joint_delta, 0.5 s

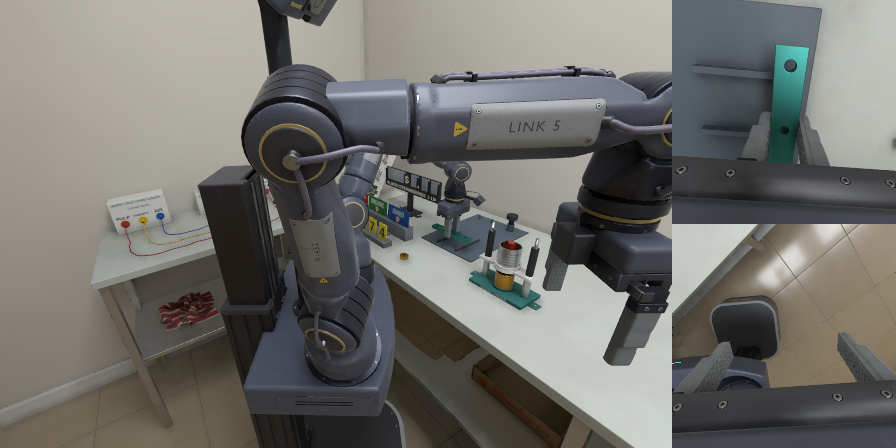R joints 18 -2 17 92 -20 89 0, 365 -315 314, 0 0 -100, 0 -100 0, 110. L joints 23 24 1 104 -26 47 -60, 418 380 59, 0 0 -100, -82 -58 0, 26. Torso joints 523. Base. Camera 110 -622 588, -8 90 -43, 100 6 -6

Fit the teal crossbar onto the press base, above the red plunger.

R500501500499500500500500 L421415541438528678544494 B500500500
